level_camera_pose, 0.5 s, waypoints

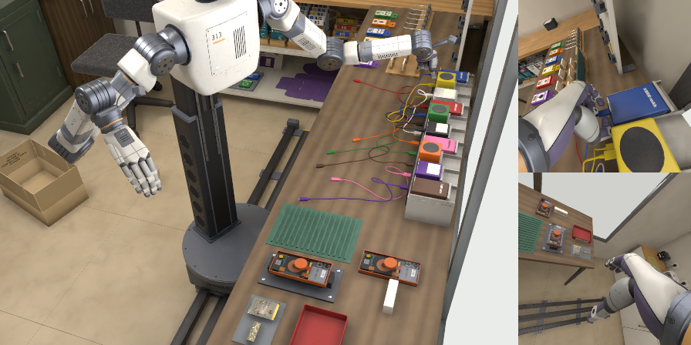R -342 865 983, 0 100 0, 67 0 -74, 96, tips 15 -12 123, 21 106 124, 4 106 125, -13 107 122, -28 104 102. L 604 1133 1790, 31 94 -11, -21 -5 -98, 12, tips 16 -28 106, 17 -67 108, 7 -43 70, -10 -40 61, -22 -40 55. Base. Camera 1237, -4 66 75, 100 6 0
R414716496500600500567500426096t500500500i500500500m500500500r500500500l500500500 L651783698531594489479495402012t500500500i500500500m500500500r500500500l500500500 B500500500

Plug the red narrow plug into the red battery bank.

L635774702521594475432495427011t502500500i500501500m499500504r500500504l501501505
